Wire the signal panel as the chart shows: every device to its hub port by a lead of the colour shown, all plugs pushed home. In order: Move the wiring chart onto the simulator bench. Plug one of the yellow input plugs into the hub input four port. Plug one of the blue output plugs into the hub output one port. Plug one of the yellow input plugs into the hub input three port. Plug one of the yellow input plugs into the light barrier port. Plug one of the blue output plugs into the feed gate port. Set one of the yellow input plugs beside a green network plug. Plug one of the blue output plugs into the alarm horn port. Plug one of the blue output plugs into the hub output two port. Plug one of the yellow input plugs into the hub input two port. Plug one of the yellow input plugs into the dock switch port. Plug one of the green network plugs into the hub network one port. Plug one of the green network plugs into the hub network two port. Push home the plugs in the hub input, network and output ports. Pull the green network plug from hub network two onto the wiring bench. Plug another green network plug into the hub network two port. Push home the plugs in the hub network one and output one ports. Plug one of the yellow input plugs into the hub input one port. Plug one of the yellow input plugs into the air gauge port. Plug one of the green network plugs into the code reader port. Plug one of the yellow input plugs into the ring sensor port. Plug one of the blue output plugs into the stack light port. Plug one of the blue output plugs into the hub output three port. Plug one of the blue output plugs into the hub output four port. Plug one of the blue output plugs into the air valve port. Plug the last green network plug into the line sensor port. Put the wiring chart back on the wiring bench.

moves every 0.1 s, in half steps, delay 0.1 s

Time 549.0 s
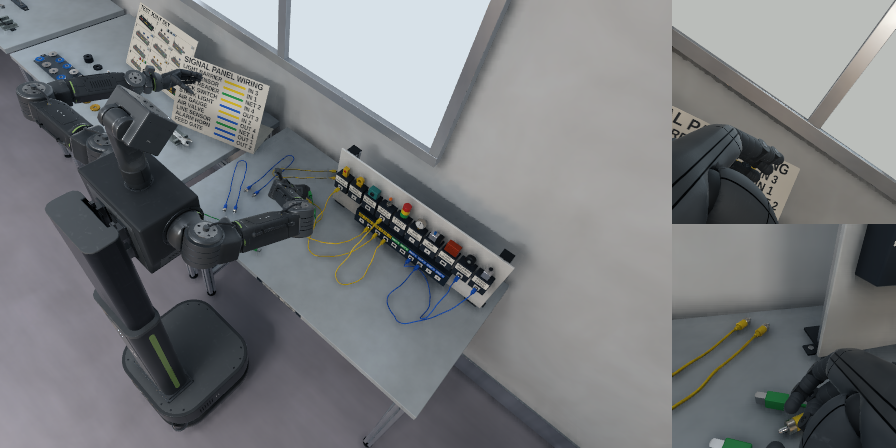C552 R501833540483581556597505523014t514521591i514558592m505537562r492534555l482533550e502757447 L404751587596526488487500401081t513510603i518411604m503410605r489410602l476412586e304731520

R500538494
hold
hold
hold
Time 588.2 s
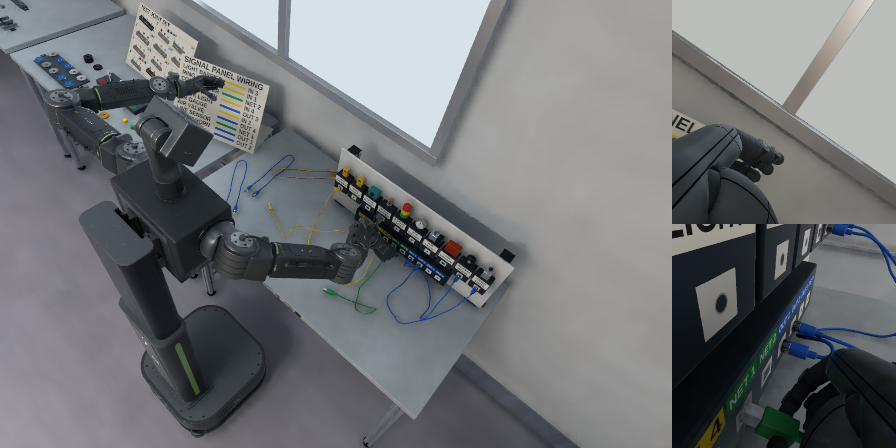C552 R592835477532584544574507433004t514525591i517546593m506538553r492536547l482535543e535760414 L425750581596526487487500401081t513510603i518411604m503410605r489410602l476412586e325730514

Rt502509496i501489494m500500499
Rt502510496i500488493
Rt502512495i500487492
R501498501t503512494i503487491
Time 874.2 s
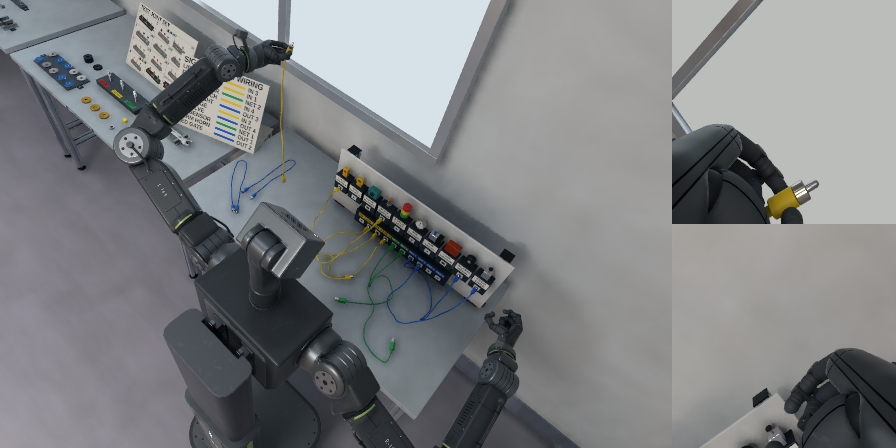C552 R636749377479526594598500522014t514521591i514559592m505536563r492534555l482532550e576763277 L491667519600505502503483401004t516474590i516452592m506462553r492464547l482465543e401700450

hold
hold
hold
hold
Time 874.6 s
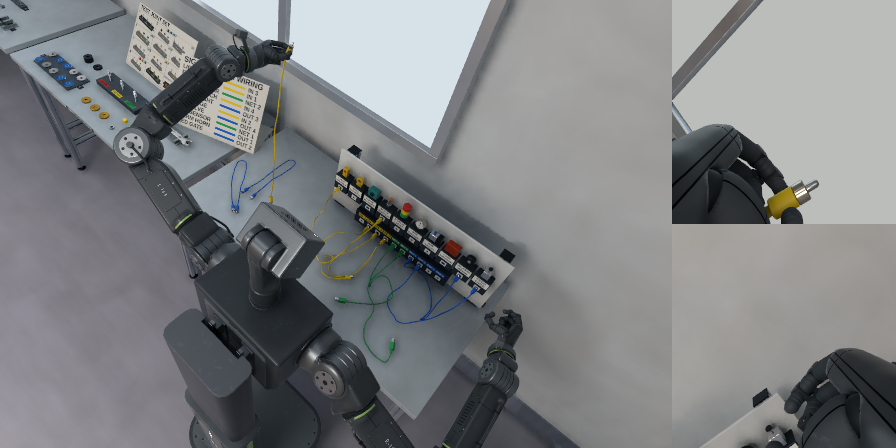C552 R636749377479526594598500522014t514521591i514559592m505536563r492534555l482532550e576763277 L491667519600505502503483401004t516474590i516452592m506462553r492464547l482465543e401700450

hold
hold
hold
hold
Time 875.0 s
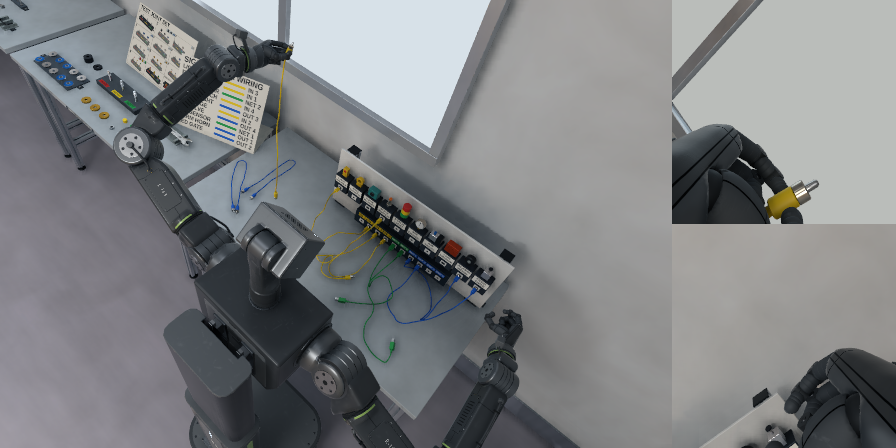C552 R636749377479526594598500522014t514521591i514559592m505536563r492534555l482532550e576763277 L491667519600505502503483401004t516474590i516452592m506462553r492464547l482465543e401700450

hold
hold
hold
hold
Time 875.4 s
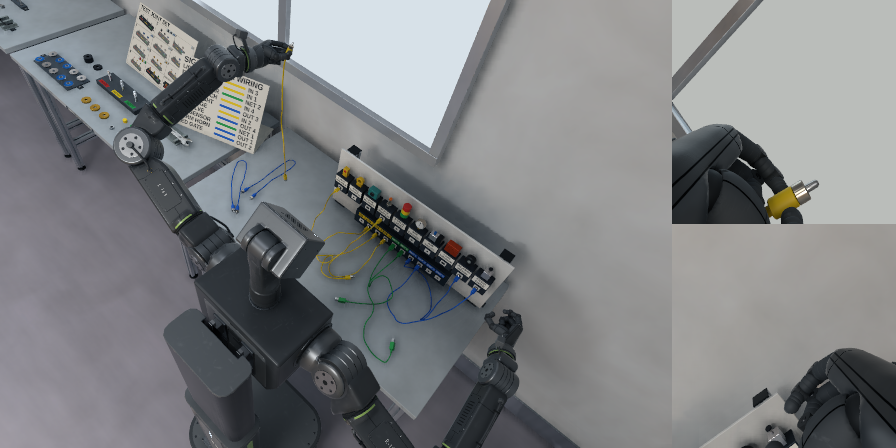C552 R636749377479526594598500522014t514521591i514559592m505536563r492534555l482532550e576763277 L491667519600505502503483401004t516474590i516452592m506462553r492464547l482465543e401700450

hold
hold
hold
hold
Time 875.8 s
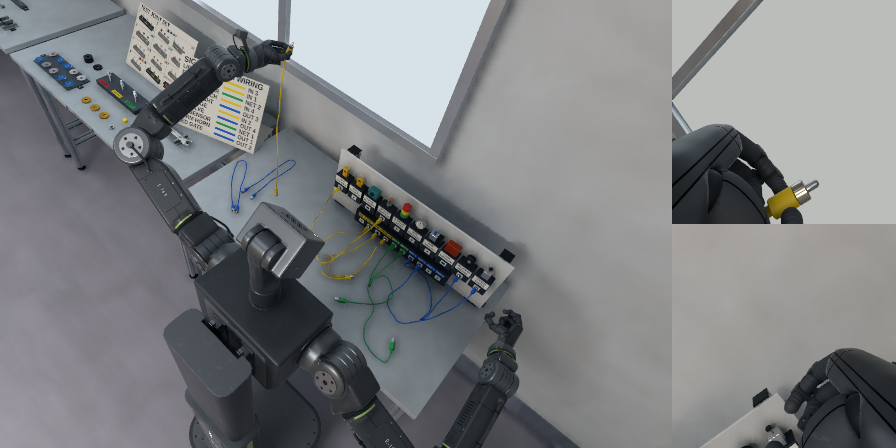C552 R636749377479526594598500522014t514521591i514559592m505536563r492534555l482532550e576763277 L491667519600505502503483401004t516474590i516452592m506462553r492464547l482465543e401700450

hold
hold
hold
hold
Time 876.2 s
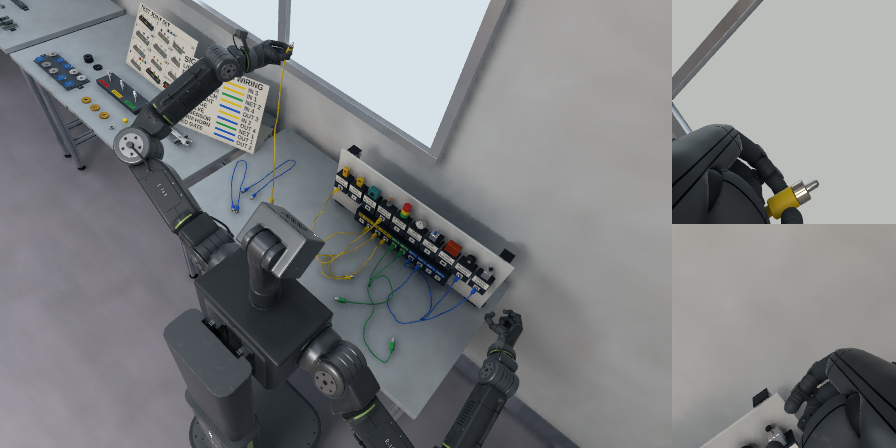C552 R636749377479526594598500522014t514521591i514559592m505536563r492534555l482532550e576763277 L491667519600505502503483401004t516474590i516452592m506462553r492464547l482465543e401700450

hold
hold
hold
hold
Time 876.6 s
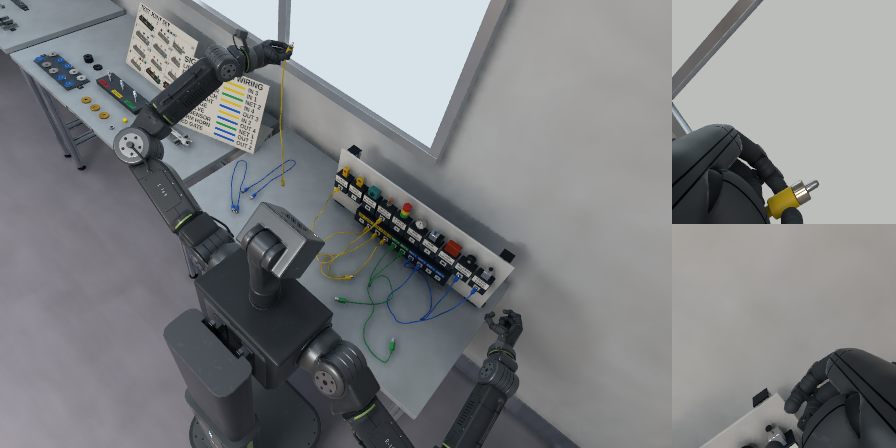C552 R636749377479526594598500522014t514521591i514559592m505536563r492534555l482532550e576763277 L491667519600505502503483401004t516474590i516452592m506462553r492464547l482465543e401700450

hold
hold
hold
hold
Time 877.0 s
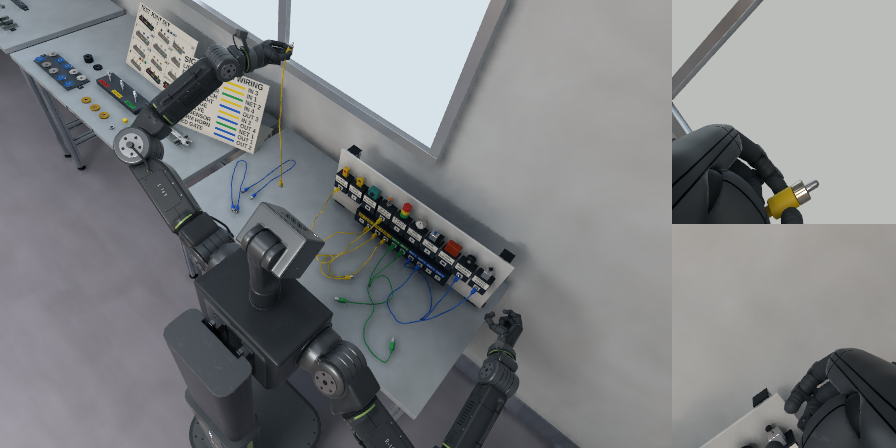C552 R636749377479526594598500522014t514521591i514559592m505536563r492534555l482532550e576763277 L491667519600505502503483401004t516474590i516452592m506462553r492464547l482465543e401700450

hold
hold
hold
hold
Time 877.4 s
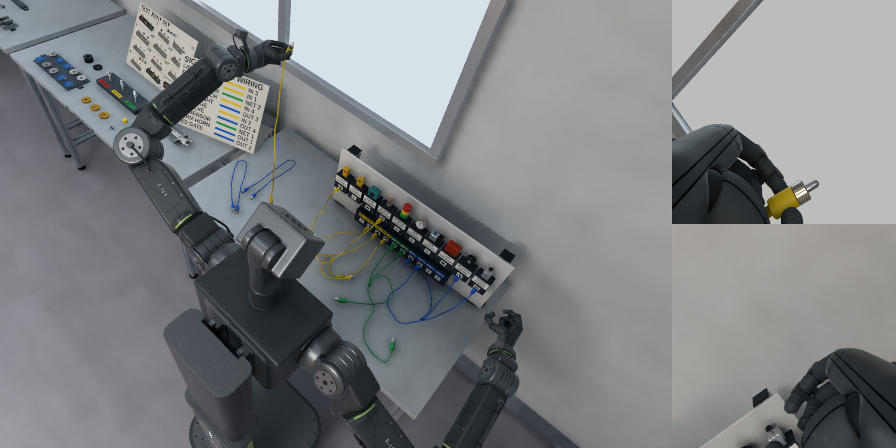C552 R636749377479526594598500522014t514521591i514559592m505536563r492534555l482532550e576763277 L491667519600505502503483401004t516474590i516452592m506462553r492464547l482465543e401700450

hold
hold
hold
hold
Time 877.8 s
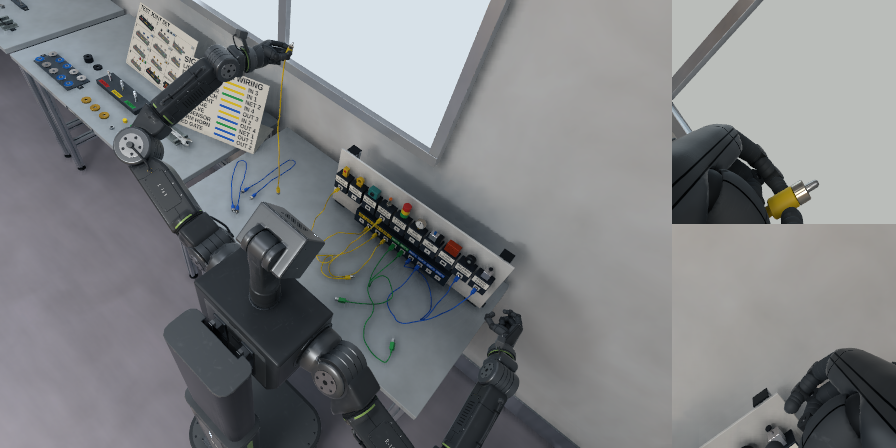C552 R636749377479526594598500522014t514521591i514559592m505536563r492534555l482532550e576763277 L491667519600505502503483401004t516474590i516452592m506462553r492464547l482465543e401700450

hold
hold
hold
hold
